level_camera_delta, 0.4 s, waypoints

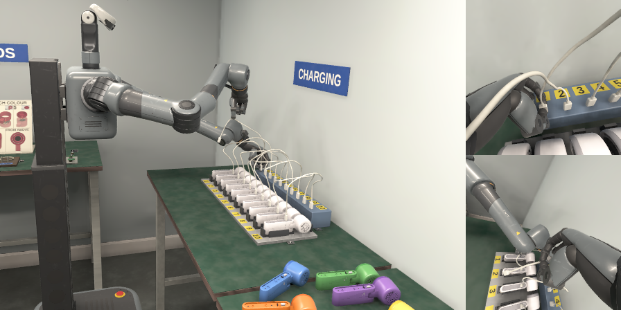R 19 312 1768, -9 100 -1, 21 3 98, 0, tips 18 39 108, 24 50 109, 6 45 64, -14 43 56. L 155 550 1867, 21 89 -40, -85 -3 -52, 0, tips 16 -34 108, 24 -52 109, 6 -45 63, -14 -42 57. Base. Camera 627, 1 25 97, 100 -5 0

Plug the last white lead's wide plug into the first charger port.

R500500500500500500501t502516490i499485488m500500500r500500500 L499504500500500500501t505484492i499516488m500500500r500499500 B500500500
